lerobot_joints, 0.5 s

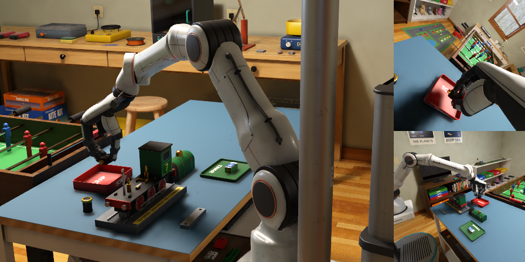R joints 26 41 71 14 43 -67, 781 -272 874, 0 -13 -99, 98 19 -2, 19, tips 22 45 177, 33 85 178, 9 84 178, -14 61 80, -31 59 72. Torso joints 423. Base. Camera -428 1000 1482, 55 -78 -30, -83 -56 -3
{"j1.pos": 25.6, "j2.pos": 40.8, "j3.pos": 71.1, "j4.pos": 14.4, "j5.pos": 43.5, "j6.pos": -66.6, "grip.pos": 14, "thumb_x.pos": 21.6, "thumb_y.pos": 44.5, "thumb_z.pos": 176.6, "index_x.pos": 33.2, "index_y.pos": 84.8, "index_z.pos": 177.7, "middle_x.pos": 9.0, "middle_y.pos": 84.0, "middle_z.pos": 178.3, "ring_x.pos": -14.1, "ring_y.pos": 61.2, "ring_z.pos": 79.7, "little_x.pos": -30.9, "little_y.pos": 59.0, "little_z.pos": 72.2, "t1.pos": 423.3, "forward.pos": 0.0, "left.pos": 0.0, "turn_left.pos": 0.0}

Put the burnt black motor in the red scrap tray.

{"j1.pos": 25.5, "j2.pos": 42.3, "j3.pos": 71.5, "j4.pos": 17.1, "j5.pos": 40.4, "j6.pos": -68.0, "grip.pos": 3, "thumb_x.pos": 22.5, "thumb_y.pos": 63.4, "thumb_z.pos": 171.5, "index_x.pos": 31.9, "index_y.pos": 76.6, "index_z.pos": 174.9, "middle_x.pos": 8.4, "middle_y.pos": 74.0, "middle_z.pos": 174.1, "ring_x.pos": -14.3, "ring_y.pos": 61.5, "ring_z.pos": 79.3, "little_x.pos": -30.3, "little_y.pos": 58.9, "little_z.pos": 72.2, "t1.pos": 423.4, "forward.pos": 0.0, "left.pos": 0.1, "turn_left.pos": 0.0}
